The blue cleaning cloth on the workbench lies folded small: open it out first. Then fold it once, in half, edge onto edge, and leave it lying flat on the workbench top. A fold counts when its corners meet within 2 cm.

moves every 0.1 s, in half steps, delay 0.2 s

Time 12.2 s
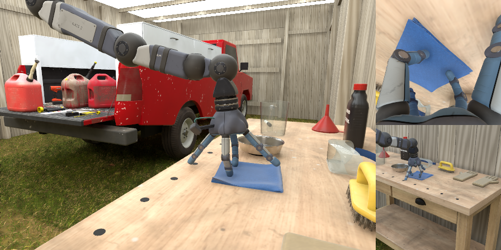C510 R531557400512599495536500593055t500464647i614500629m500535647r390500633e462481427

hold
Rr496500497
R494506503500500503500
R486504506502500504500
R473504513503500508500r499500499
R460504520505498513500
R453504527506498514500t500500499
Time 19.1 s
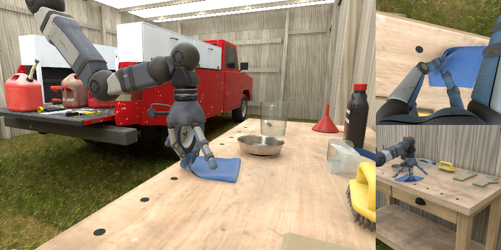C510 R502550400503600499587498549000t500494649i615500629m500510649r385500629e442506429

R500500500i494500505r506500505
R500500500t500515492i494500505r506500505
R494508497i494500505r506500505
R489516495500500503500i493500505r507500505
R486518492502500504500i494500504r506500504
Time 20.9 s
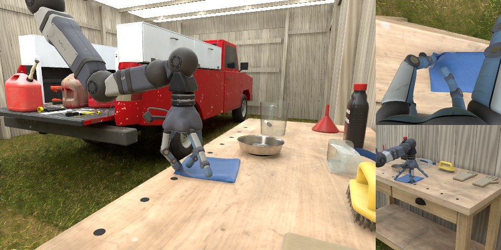C510 R499554398500600500587500549018t500483647i614500629m500517647r386500629e441507428

R503500500t500504500m500497500
R504502501t500505500m500495500
R506502503t500505500m500495500
Rt500505500m500495500
R501500501t500505500m500495500
R501498501499500499500t500505500m500494500
R509484505498500496500t500505500m500494500
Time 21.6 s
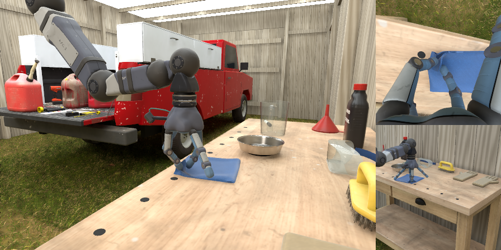C510 R500554398500600500587500549007t500489647i614500629m500512647r386500629e442506428

R513470510497500494500t500505500m500494500
R510478507t500506499m500492500
Rt500507498m500490500
Rt500508496i499500501m500489494r501500501
R500498500t500512494i496500503m500483490r504500503
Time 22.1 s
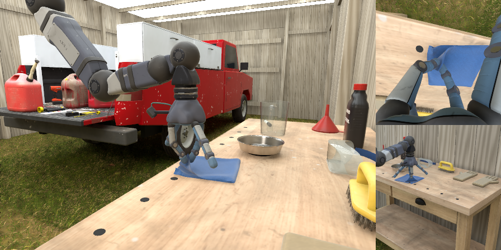C510 R502550400503600498587498549000t500493649i614500629m500509649r386500629e442506429

R501498501500500497500t500515492i494500505m500479486r506500505
R513496507494500486500i494500505m500478487r506500505
R524494515491500478500i494500505r506500505
R542490526491500480500i494500505r506500505
R557486530495500487500i493500505r507500505
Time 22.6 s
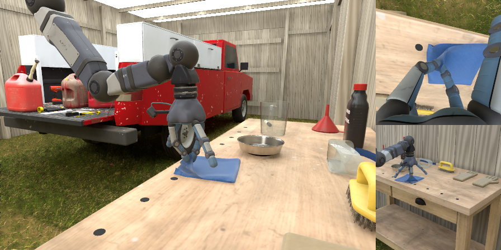C510 R503550400507600497587495549000t500495648i610500633m500510651r390500633e441508430

R565484534498500487500i493500504r507500504
R562486536498500487500i496500503r504500503
R559488537498502487500i495500503r505500503
R562486531500502486500i495500503r505500503
R564488522501504484500i498500501r502500501
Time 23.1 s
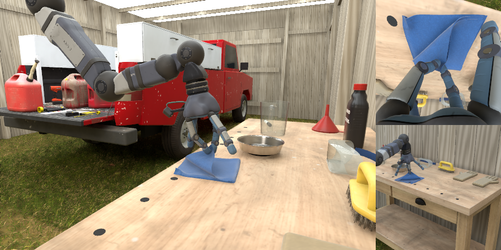C510 R518546408521597492585486550000t500496648i600500640m500510651r400500640e445506435

R567490514501508484500i498500501r502500501
R564490502501514484500i498500501r502500501
R559492493504520484500
R553496484505526483500i498500501r502500501
R549498480508530483500i498500501r502500501
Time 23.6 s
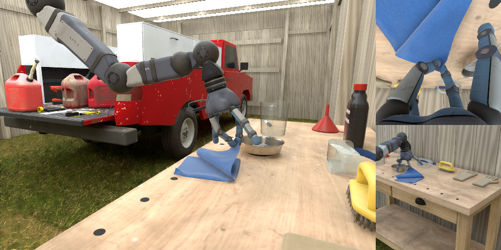C510 R536543413533594491586474544000t500496648i596500643m500510651r404500643e452500437

R545500476509530481500
R540500472509530481500
R535500469509532481500i499500500r501500500
R533500465509532481500
R530502460512530481500i498500500r502500500
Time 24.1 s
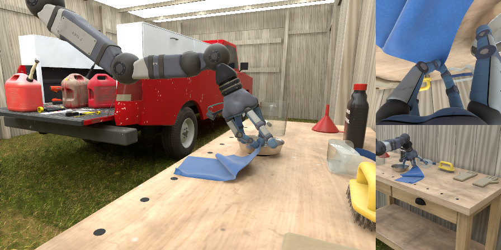C510 R549543408545589487589458517000t500496648i594500644m500510651r406500644e457493435

R529502458512530481500i497500501r503500501
R523504456511530480500
R519506457511528480500
R511508453512528481500
R510506452512530481500
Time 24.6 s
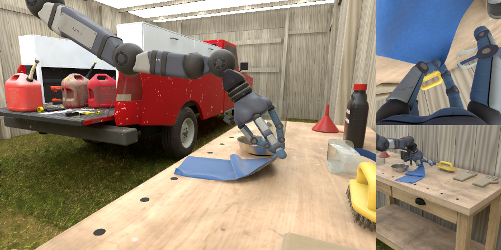C510 R558543397555581481581442487000t500496648i591500644m500510651r409500644e460487430

R504506452511528480500
R500506453509526481500
R498508462509522484500
R499504475507516487500
R498502484501508493500
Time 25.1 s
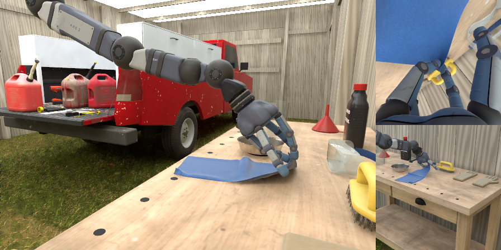C510 R560545384563573474562433460000t500496648i590500645m500510651r410500645e460483425

R498502496500502497500
R500500500
hold
hold
hold
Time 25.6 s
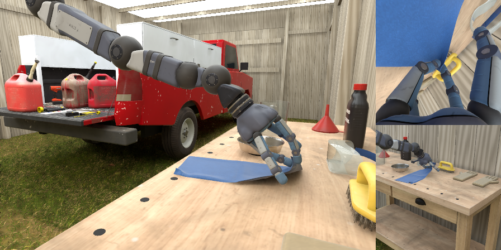C510 R560545380565570471555430454000t500496648i590500645m500510651r410500645e460484424

Rt500506496i506500497m500485491r494500497
Rt500495498i516500491m500498494r484500491
Rt500487499i518500489m500507496r482500489
Rt500486500i517500489m500509497r483500489
Rt500489500i511500492r489500492
Rt500496500i507500494m500505500r493500494
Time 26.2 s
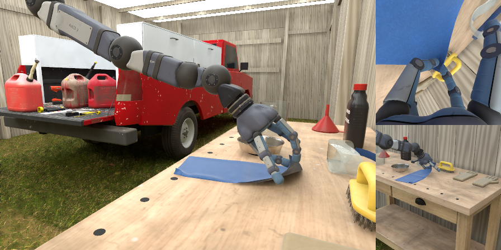C510 R560545380565570471555430454008t500488646i605500636m500511646r395500636e460484424

hold
R500498500t500499500m500502500
R493488502500500503500t500495500m500506500
R485478505502500504500t500493500i502500498m500508500r498500498
R472474515506502508500
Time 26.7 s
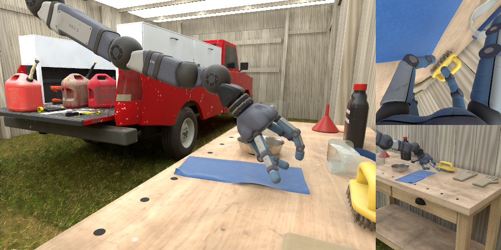C510 R560544380565570471555430454023t500480646i611500632m500519646r389500632e459484424

R460472525510504512500
R453482541516508515500i503500498r497500498
R449496551519510518500
R445504558522512521500i504500496r496500496
R444508560523514522500i503500497r497500497
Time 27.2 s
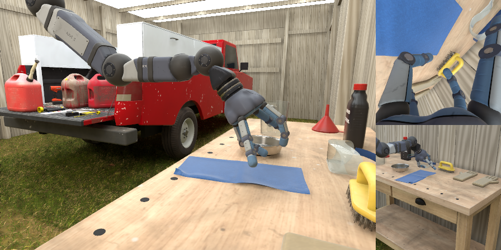C510 R549539387556579476560441446036t500474647i611500633m500526646r389500633e453495428

R444510562523516522500
R445510564522516523500
R445510564519516524500
R445512564518516525500
R444512562516516526500
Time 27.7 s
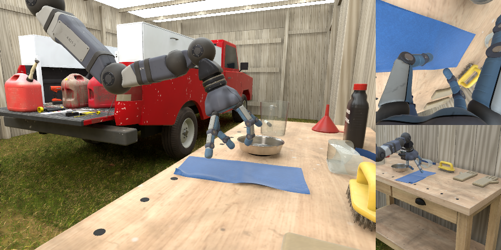C510 R534541404537592487560466428037t500474647i614500629m500526646r386500629e450501433

R445510564515516525500
R444512562513516521500
R444514560510516515500
R443518548506512508500
R446520537504508501500
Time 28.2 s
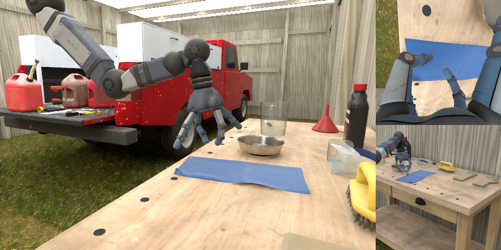C510 R517544421516599495553487416037t500474647i614500629m500526646r386500629e447505439

R454518523501504499500
R468514514
R485508505
R496504502500500500500
hold
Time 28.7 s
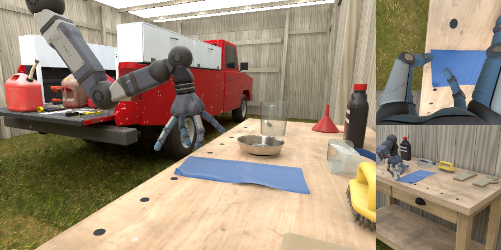C510 R505549428515599496549489413037t500474647i614500629m500526646r386500629e437514444

hold
R501506499502502504500
R503514500503504508500
R504520501505508513500
R504524501505508518500
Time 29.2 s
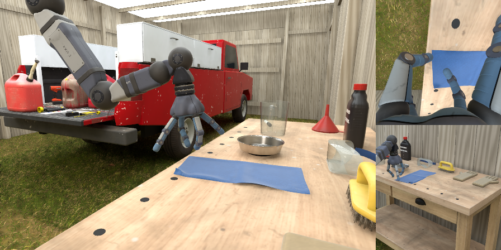C510 R505550428513599497548491413037t500474647i614500629m500526646r386500629e437514444

R503524500503506517500
R503522500503504511500
R499518501
R500510500
R500506500
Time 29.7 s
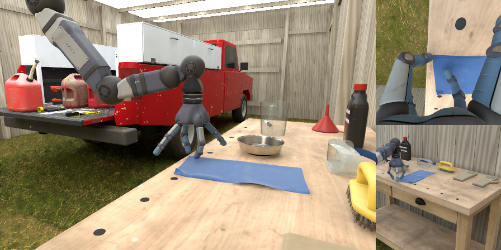C510 R506556429500600500544500410037t500474647i614500629m500526646r386500629e442510443

Rt500502500m500499500
R500500497t500505500m500496500
R501500496
R503500494t500505500m500496500
R503500494t500505500m500496500
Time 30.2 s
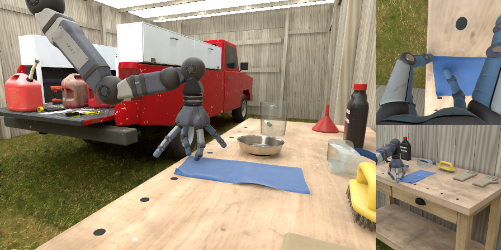C510 R506557428500600500544500410032t500477647i614500629m500524646r386500629e442510443

R503500494t500505500m500496500
R503500494t500505500m500496500
R503500494t500505500m500496500
R503500494t500505500m500496501
R504500493t500505500m500496501
